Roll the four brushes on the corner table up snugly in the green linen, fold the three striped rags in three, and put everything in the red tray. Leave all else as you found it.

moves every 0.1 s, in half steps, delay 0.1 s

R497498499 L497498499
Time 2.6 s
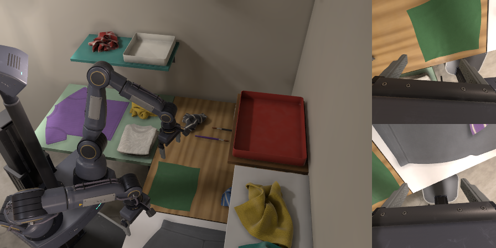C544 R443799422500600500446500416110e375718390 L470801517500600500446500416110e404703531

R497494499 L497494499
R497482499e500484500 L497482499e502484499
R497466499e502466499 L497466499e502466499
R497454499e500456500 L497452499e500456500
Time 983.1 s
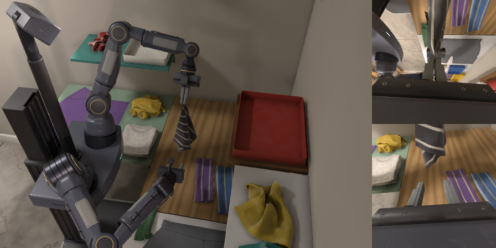C544 R477808501519545587598500479041e419782387 L485749539483582445596500471002e419686584

hold
hold
hold
hold
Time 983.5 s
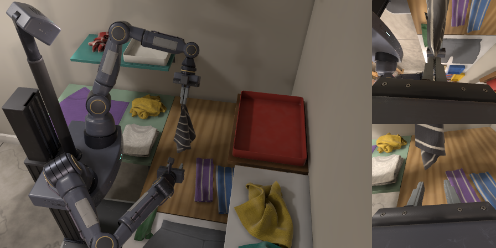C544 R477808501519545587598500479041e419782387 L485749539483582445596500471002e419686584

hold
hold
hold
hold
hold
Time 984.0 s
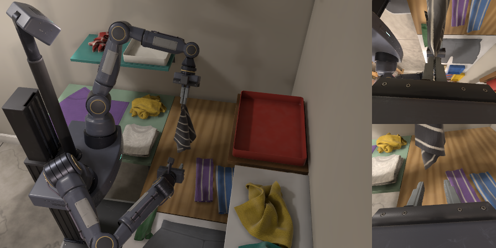C544 R477808501519545587598500479041e419782387 L485749539483582445596500471002e419686584

hold
hold
hold
R494498506500508500500 L504498500497496499500
R488496512500514500500 L512496497496492500500
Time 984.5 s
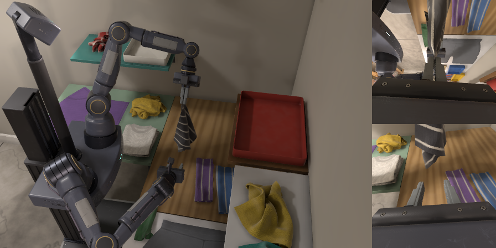C544 R477808501519545587598500479041e419782387 L485749539483582445596500471002e419686584

R486494516500518500500e511448491 L516496495494488501500
R485492514500518500500e514444496 L515496493494488501500
R483492515500518500500e514450501 L514496496494488501500
R482492516500516500500e514468503 L514496496495490499500e507506508
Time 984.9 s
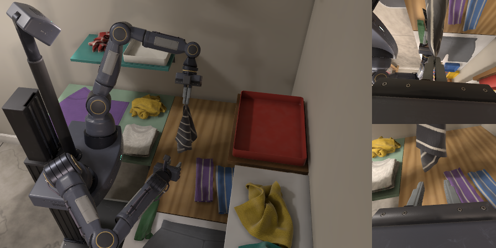C544 R475807503529546584595500467041e421772386 L489749538487579441598500478002e420687584

R478494518500514500500e505510504 L514496496495490499500
R482492516500516500500e495554508 L515496493494490501500
R486492516500518500500e491578512 L515494493494488501500
R489492513502520499500e490582518 L516496495496488500500
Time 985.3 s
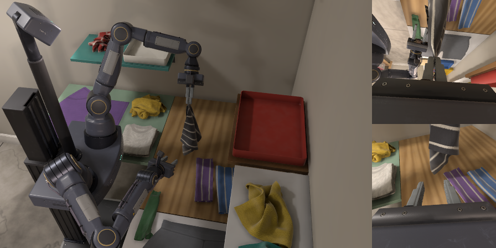C544 R471806507538546580590500457041e422774387 L492748537491577437599499485002e421688585

R488492514502520499500e492580526 L514496496495490499500
R487492513500520500500e497572530 L513496494493490500500
R486492516500518500500e502562534 L513496494494488501500
R486492516500518500500 L516496495494488501500
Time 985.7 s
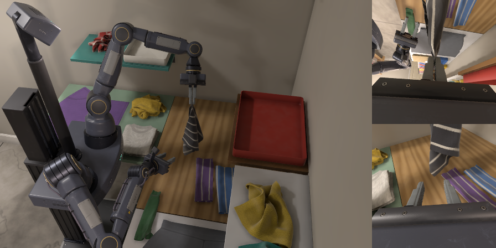C544 R469805510549545574583500445041e420790392 L496748536496574433600499493002e422688585

R485494514500518500500 L516496495495490499500
R487494513500516500500e515528533 L513496494496490500500
R491494508499510498500 L507496496496494500500
hold
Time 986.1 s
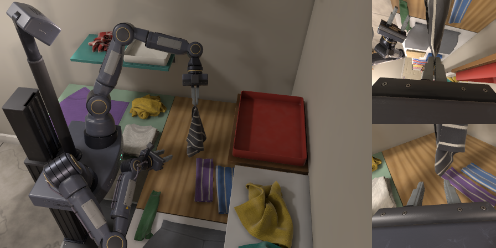C544 R466803513558545567575500434041e422800400 L499747535501571430600500501002e423689585

R498498501500500500500
hold
hold
R497500499
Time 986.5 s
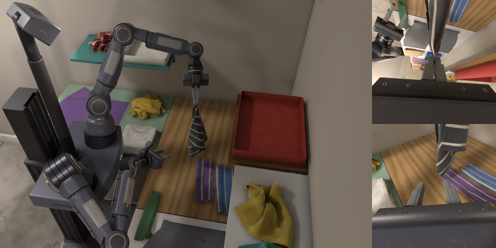C544 R466803514560545566574500433041e423800401 L500747535502570429600500502002e423689586

hold
L496498498
hold
hold
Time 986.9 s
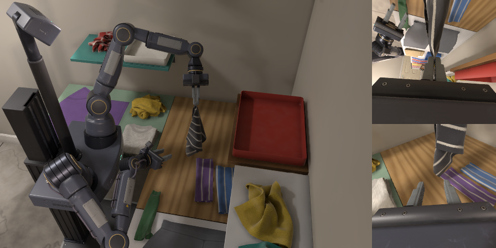C544 R466803513560545566574500433041e423800401 L500747535501570429600500502002e423689586

hold
hold
hold
hold
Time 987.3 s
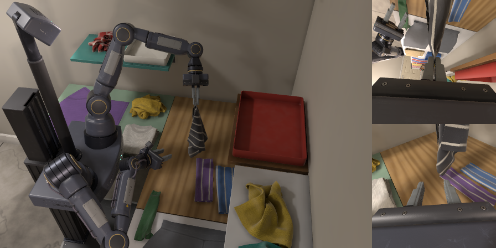C544 R466803513560545566574500433041e423800401 L500747535501570429600500502002e423689586

hold
hold
hold
hold
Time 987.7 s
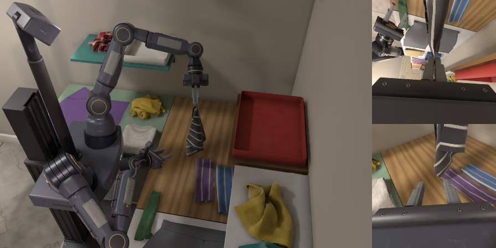C544 R466803513560545566574500433041e423800401 L500747535501570429600500502002e423689586

hold
hold
hold
hold
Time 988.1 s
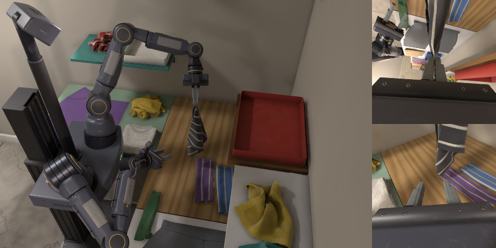C544 R466803513560545566574500433041e423800401 L500747535501570429600500502002e423689586

hold
hold
hold
hold
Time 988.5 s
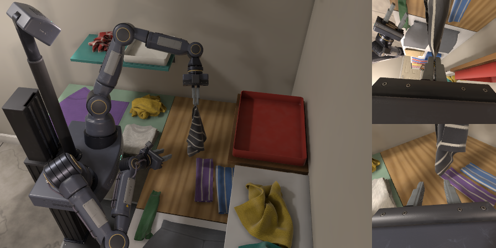C544 R466803513560545566574500433041e423800401 L500747535501570429600500502002e423689586

hold
hold
hold
hold
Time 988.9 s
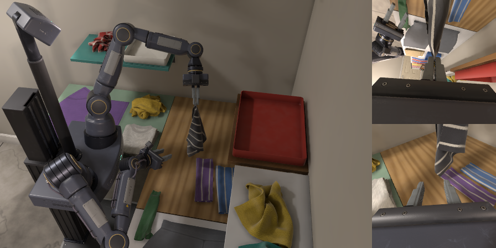C544 R466803513560545566574500433041e423800401 L500747535501570429600500502002e423689586

hold
hold
hold
hold
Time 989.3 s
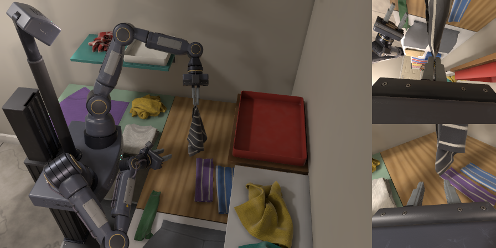C544 R466803513560545566574500433041e423800401 L500747535501570429600500502002e423689586

hold
hold
hold
hold
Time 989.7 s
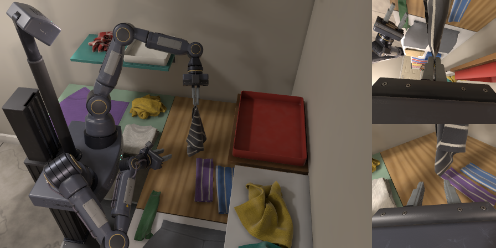C544 R466803513560545566574500433041e423800401 L500747535501570429600500502002e423689586

hold
hold
hold
hold
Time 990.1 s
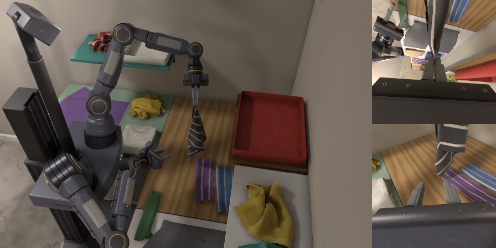C544 R466803513560545566574500433041e423800401 L500747535501570429600500502002e423689586

hold
hold
hold
hold
